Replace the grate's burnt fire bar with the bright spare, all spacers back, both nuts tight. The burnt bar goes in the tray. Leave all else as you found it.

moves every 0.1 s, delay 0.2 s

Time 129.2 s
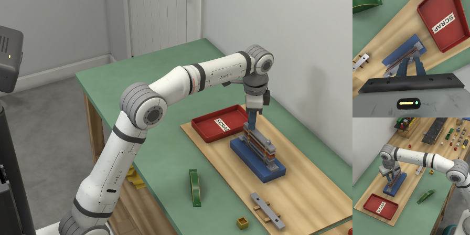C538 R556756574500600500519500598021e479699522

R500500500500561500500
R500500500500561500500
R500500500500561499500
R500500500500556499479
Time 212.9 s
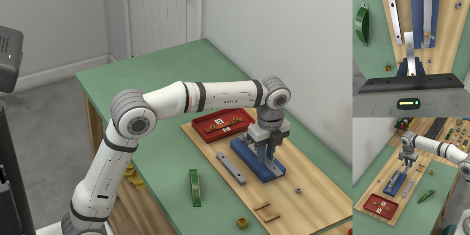C538 R562754541500600500588500547019e475694509

R499490545
R499503538
R499512522
R500514509
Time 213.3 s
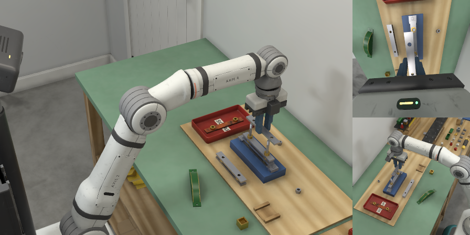C538 R561746558500600500588500547019e479697516

R499509501
hold
hold
hold
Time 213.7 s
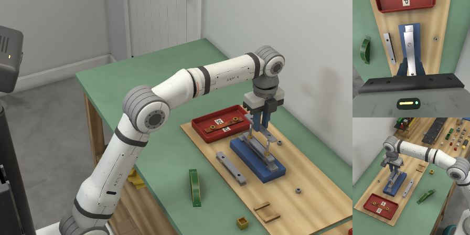C538 R561751565500600500588500547019e481699518

hold
R500503499
R500507499
R500509500
R500508500
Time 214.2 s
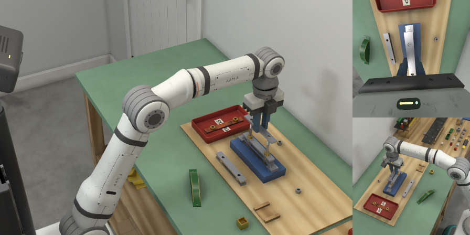C538 R561752564500600500588500547019e480699518

R500507500
R500506500
R500504500
hold
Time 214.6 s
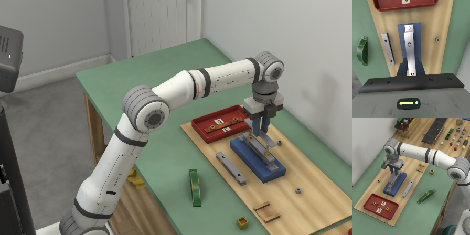C538 R561756564500600500588500547019e480699518

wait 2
R500505500
R499511500
R500517500
R500519500
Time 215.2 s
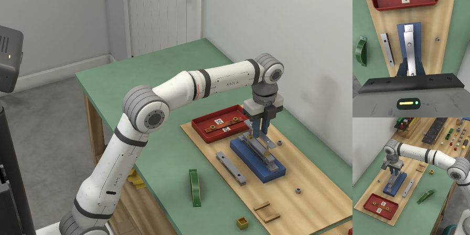C538 R561757564500600500588500547019e480699518

R500517500
R499511499
hold
R500501500
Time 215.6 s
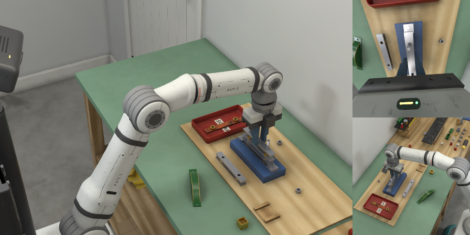C538 R561765564500600500588500547019e481699518

hold
hold
R500501500500500500515
hold
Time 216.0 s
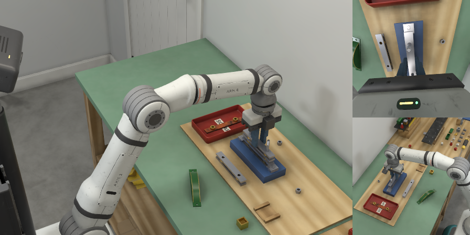C538 R561766564500600500588500547019e481699518

hold
hold
hold
hold
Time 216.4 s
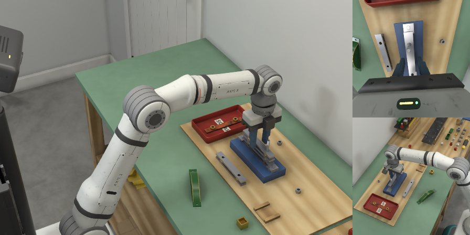C538 R561766564500600500588500547034e481699518

R500493500
R500485500
R500473500
R499465501500500499496
R494466506
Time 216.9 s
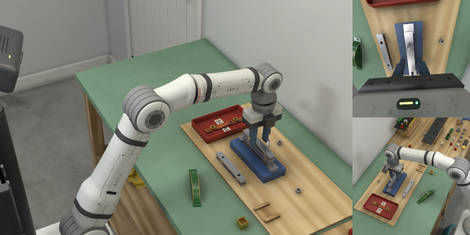C538 R561764564500600500588500547034e481699518

R487474514500500500500
R478488525
R470500534
R465508539
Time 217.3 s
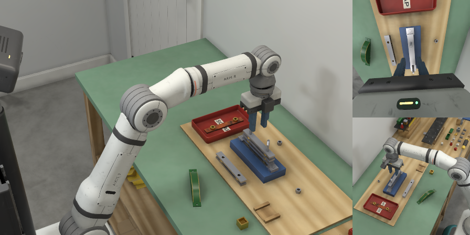C538 R558750568500600500588500547030e478698520

R465512540
R466515539
R466518537
R469523534
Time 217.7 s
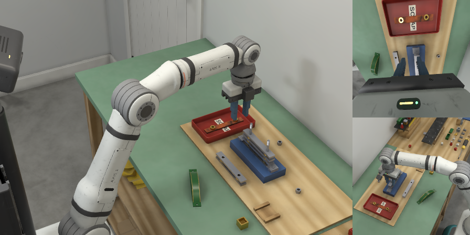C538 R544754584500600500588500547030e472697525

R473526531
R479530524
R485532517
R492527508
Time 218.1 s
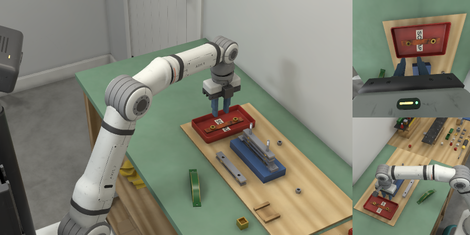C538 R532762597500600500588500547030e469697529

R497518503
R499508500
hold
R500500500
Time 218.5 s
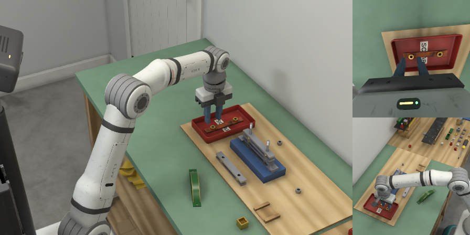C538 R528773602500600500588500547030e469698531

hold
R500500500
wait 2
R500503499
R501507498
R501511498
R501514499
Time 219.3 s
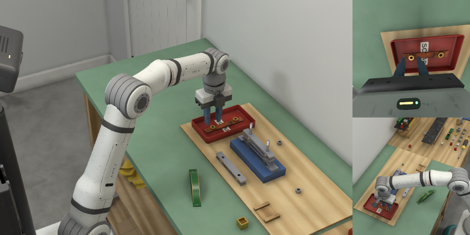C538 R528774602500600500588500547030e469698532

R500513499
R500509500
hold
hold
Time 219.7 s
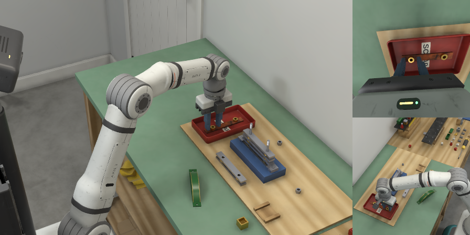C538 R529780601500600500588500547030e470699532

R500500499500500500470
hold
hold
hold
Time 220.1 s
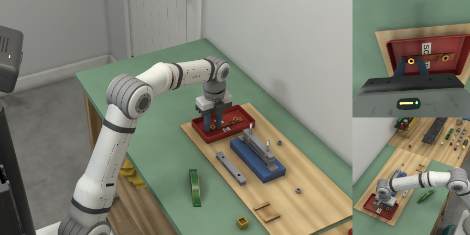C538 R529781601500600500588500547025e470699532

hold
hold
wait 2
R500493500
R500485500
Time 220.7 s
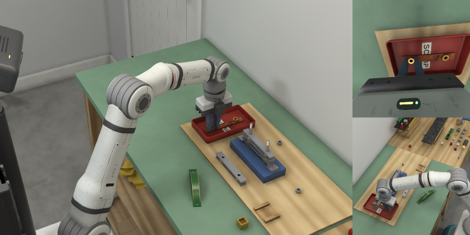C538 R529781601500600500588500547016e470699532

R501476498
R505469495
R513464485
R521463475
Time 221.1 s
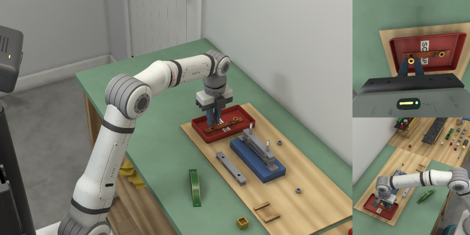C538 R529773600500600500588500547016e469698531

R527466466
R529471463
R529479465
R526484469
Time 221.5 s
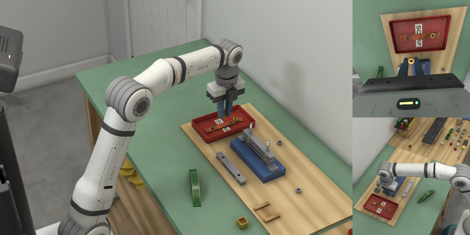C538 R538759589500600501588500547016e470696526

R518490478
R512493484
R513493484
R519492478
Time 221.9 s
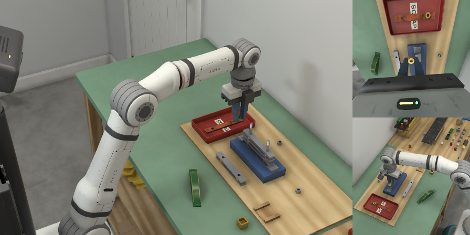C538 R547753578500600500588500547016e473696521

R526490468
R531489462
R532493461
R528499466
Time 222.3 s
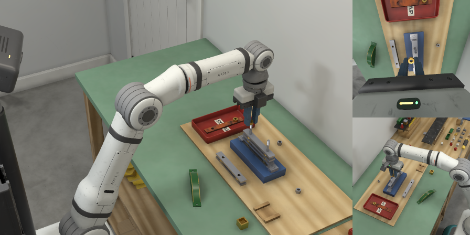C538 R556749567500600500588500547016e476697519

R518506477
R509509488
R503507496
hold
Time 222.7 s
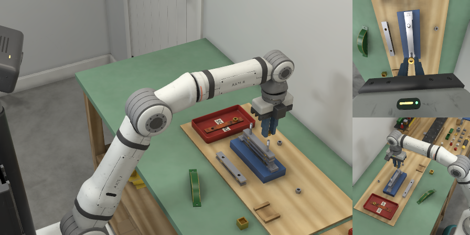C538 R566750555500600500588500547016e482699515

hold
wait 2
R499503500
R499507500
R500508500
